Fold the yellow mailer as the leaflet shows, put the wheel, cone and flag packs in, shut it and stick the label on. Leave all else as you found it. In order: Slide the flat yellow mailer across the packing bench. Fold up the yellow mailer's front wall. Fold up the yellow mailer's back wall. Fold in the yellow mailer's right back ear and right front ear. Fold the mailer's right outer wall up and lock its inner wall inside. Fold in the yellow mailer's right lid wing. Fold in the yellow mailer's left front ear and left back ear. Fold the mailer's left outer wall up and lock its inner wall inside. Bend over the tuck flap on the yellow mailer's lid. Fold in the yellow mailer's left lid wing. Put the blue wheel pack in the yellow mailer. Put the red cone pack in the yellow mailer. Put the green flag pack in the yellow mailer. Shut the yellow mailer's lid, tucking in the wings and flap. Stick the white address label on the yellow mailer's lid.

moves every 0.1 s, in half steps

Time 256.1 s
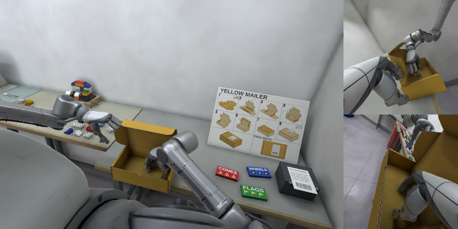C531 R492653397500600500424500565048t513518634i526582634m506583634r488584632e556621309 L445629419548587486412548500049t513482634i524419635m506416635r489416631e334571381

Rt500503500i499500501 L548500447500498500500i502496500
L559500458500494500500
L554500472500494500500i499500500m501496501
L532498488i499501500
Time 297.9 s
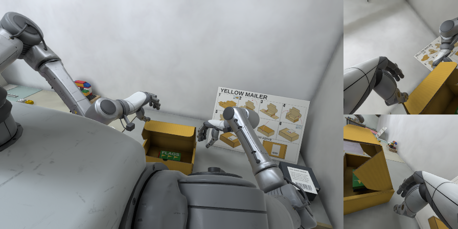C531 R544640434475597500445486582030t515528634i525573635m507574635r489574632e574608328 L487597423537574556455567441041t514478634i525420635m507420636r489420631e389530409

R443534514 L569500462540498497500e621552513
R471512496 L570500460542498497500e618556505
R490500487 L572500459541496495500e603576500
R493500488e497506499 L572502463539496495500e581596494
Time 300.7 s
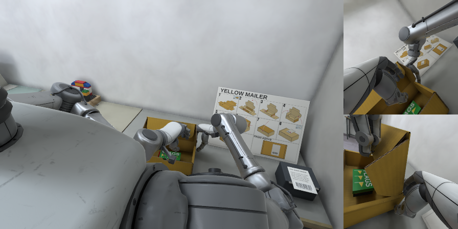C531 R536645434475597501445485582031t515528634i525574636m507574635r489574632e570613328 L516621408530584546451554432041t514478634i525420635m506420635r489420631e410579406

Ri500497499 L495462483488500503500r500498501e501474508
L493426471476500505500e499454513
L497414486466500507500e494436517
L501424513462500508500e485434517
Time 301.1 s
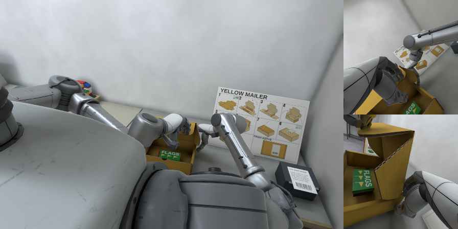C531 R536645434475597501445485582030t515528634i525572635m507574635r489574632e570613328 L515610404527591533449542425041t514478634i525420635m506421635r489419632e409571408

L504440537460500507500r500500499e482436514
Ri500501500 L505452545460500507500r500501499
L506470549460500507500
L507484551460500507500
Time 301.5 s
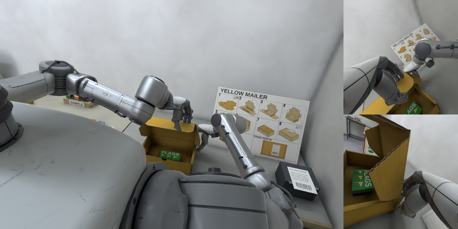C531 R536645434475597501445485582030t515528634i525573635m507574635r489574632e570613328 L517601412521598506448516416041t514478634i525420635m506421635r489419631e406560410

L509500550460500507500
L508510546462500506500
L502508527475500503500
L499500509
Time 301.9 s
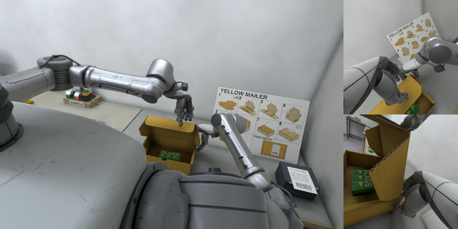C531 R536645434475597501445485582030t515528634i525573635m507574635r489574632e570613328 L519602420516597480447491415041t514478634i525420635m506421635r489420631e407556411

hold
L497498497
hold
hold
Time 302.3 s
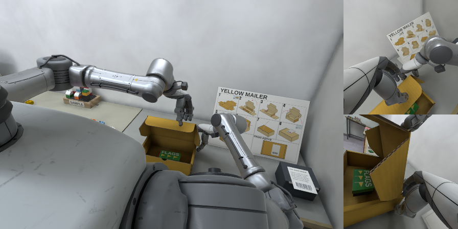C531 R536645434475597501445485582030t515528634i525573635m507574635r489574632e570613328 L518602420516597480447492415041t514478634i525420635m506421635r489420631e407557411

L496498500
L496498500
hold
hold
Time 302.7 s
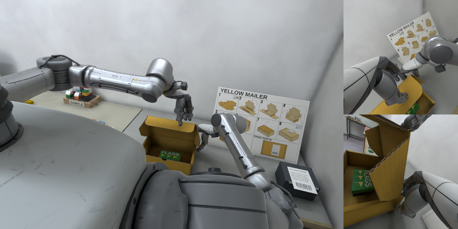C531 R536645434475597501445485582030t515528634i525573635m507574635r489574632e570613328 L518602421516597481447492415041t514478634i525420635m506421635r489420631e406557411

R533478498500504500500 L458492512501500497500t500497500i500503500m501504500r500503500
R566456493500508500500 L419488528502500493500t501495500i500504500m501505500r500505500e412498500
R573432482 L396488537503502490500i500504500m500505500r500505500e391500496
R557424469500504500500 L394492535503502490500i500501500m500501500e388502488
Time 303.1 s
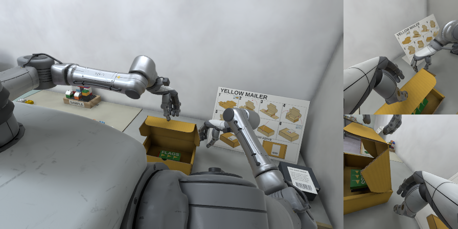C531 R547636432475597502448485584030t515528634i525573635m507574635r489574632e576609326 L503600427521596482446496416032t515474634i525424635m507426635r489424631e392556411

R536428466496508501500 L397496534503502492500t501487497i499507499m500504499r500502500
R516440470493516503500 L400498535503502492500t500499500i500502500m500501500
R493452477491524506500 L400498535503502490500t500493498i500504499m500503499
R480460482490530506500 L400502535501502491500t499506502i500498501m500499501
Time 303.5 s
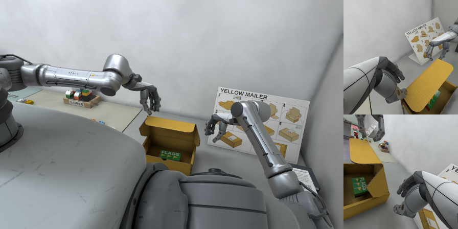C531 R550624426473596501460488591030t515528634i525573635m507574635r489574632e581606321 L483600434527595484445501416023t516467633i525428635m507428635r489426631e369557406

R471462481488532507500 L411516531502502493500t499504501m500499500
R471462481488534507500 L429536526e441512471
R473464481488534507500 L455566516501500497500m500499500e469532480
R472468483488530507500 L478582509e489548487
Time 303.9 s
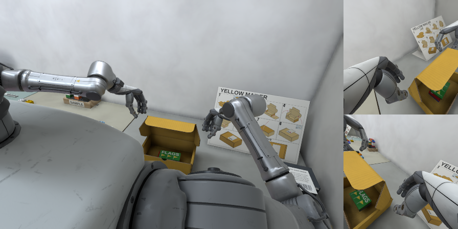C531 R544617423468595500483494598030t515528634i525573635m507574635r489574632e581607319 L470610439529594484445503417029t515472634i525426636m507427635r489426631e356560400

R467480487491518506500 L505564496e510546498
R464492495 L523524489e522526506
R464500497500502500500 L533504481e530516512
R463502498 L535500480
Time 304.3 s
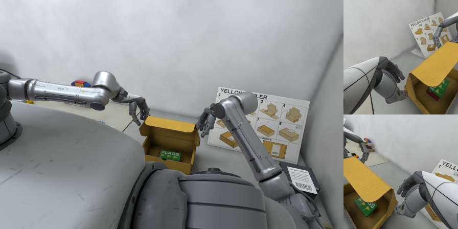C531 R537615422467594500489497599030t515528634i525573635m507574635r489574632e579609321 L475616437529594484445503417029t515472634i524426636m507426635r489426631e358567400

R463502498 L533502481
R464502497 L529502482
R473510487508498499500 L516510474508500499500
R483518474516500496500 L501518470516500496500
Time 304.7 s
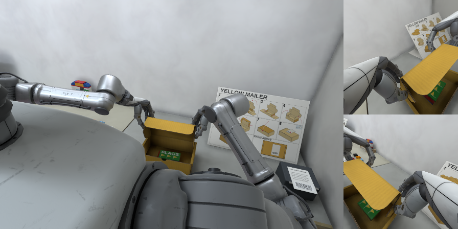C531 R531617421468595503489493599031t515526635i525573635m507574635r489574632e576612321 L479618433530595488445507417031t515473634i524426636m507426635r489426631e362570401

R491524465522500496500 L492526464521500494500
R491526467524500495500 L493528466523500493500
R493530471524500495500t500502499 L492532469524500495500
R493532472524500495500i500500501 L493532472524500495500t500498500i501501499
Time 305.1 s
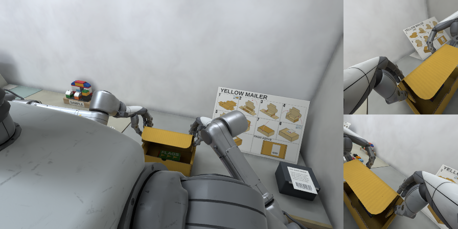C531 R529623415471594519489477597031t515527634i525573635m507574635r489574632e574620309 L478623428534594503445522419031t515473634i525425636m507426635r489426631e359582396

R494534474524500495500t501503499 L494534474524500495500
R493536477526500494500 L494536474526500494500e489566461
R494538479528500493500 L495538476528500493500i500501500e491568456
R495536483526500494500 L495538481528500493500
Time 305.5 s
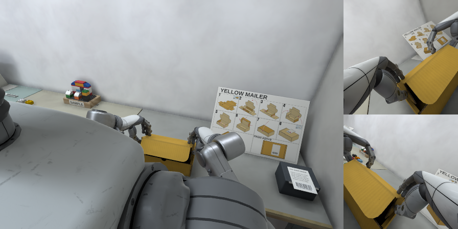C531 R529629412475591534487462592031t515527634i525574636m507574635r489574632e568629295 L477629425537591519447537424031t515473635i526426635m507426635r489426631e356596388

R496524489517500495500t500502500 L497528488517500495500t500498499
Lt500498499i499501500
R500502500 Lm500501500
Ri500500499 Lt500497500i499500501m500502500
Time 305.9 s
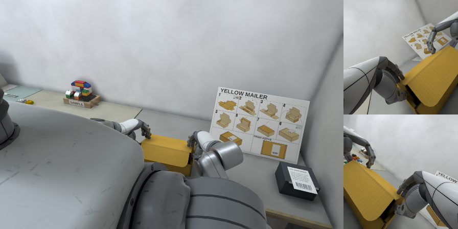C531 R528632411477588541486456589031t515527634i525574636m507574635r489574632e565632290 L477632424539588526448544427031t515473634i525427635m507425635r489426631e356602383

hold
Rt500502500
hold
R500496500498500501500 L500500500498500501500m499502500
R501480508486500503500 L502482510486502503500
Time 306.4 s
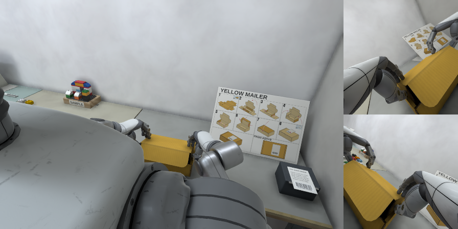C531 R528632411477589540486456589030t515528634i525574635m507574635r489574632e565632290 L477632424539588525448544427030t515473634i524427636m507426636r489426631e356602383

R504460520472500507500 L502462523471502507500t501497499i501500499
R511448528465500509500 L498448533463500510500
R519448527464502508500 L491446536465500509500m501500500
R545452521472500505500t500502500 L472442537473500508500m501499500
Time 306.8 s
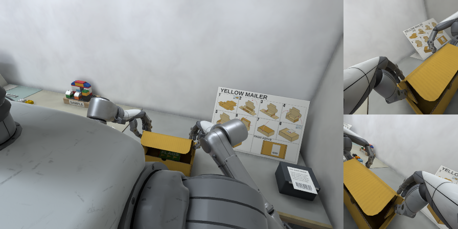C531 R531624415472594520489476596029t515529634i525574635m507574635r489574632e574622306 L477624429534594505445524420027t515470634i525426635m506427635r489426631e357584394

R569462518484494502500t500499500e547442537 L454434535482500509500t500502501e475390525
R567488517493482498500e538454520 L468416512487498516500
R546514518498470494500 L503402486490498523500
R532530522502464493500 L548418470494498522500t500501500
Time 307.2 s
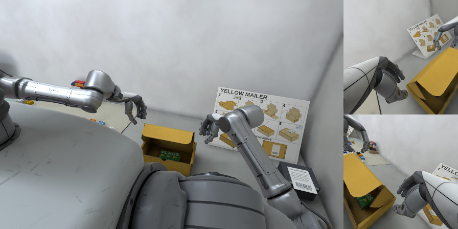C531 R542621419471595509477484596030t515528634i525574635m507574635r489574632e582611311 L471608432524597494444509418029t515472634i525427635m507426636r489426631e356562400

R530536522503462492500 L583452465495500515500
R527538524501462491500 L603480466494500507500
R521538526501466491500 L610494468494500502500e617502536
R501550540502478495500 L612500467494500502500
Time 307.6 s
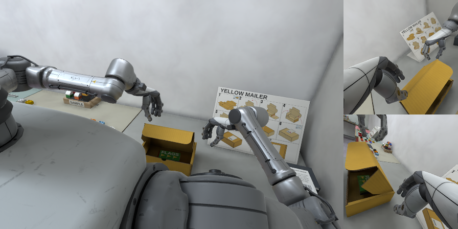C531 R548629424475597502452485586030t515528634i525574635m507574635r489574632e584605318 L490602425518598490444502417029t515472634i525427635m507426636r489426631e377558408

R477566556 L611500465494500502500
R448568553 L609500466494500500500
R429558539 L603502468494500500500
R442536516 L568500477e575502500
